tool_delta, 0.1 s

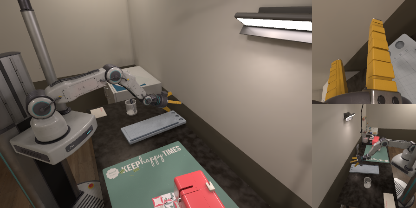R 93 592 1081, 76 41 51, 19 61 -77, 101. Camera 726, -3 48 87, 100 5 0

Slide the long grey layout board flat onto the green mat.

R527528530495502488500
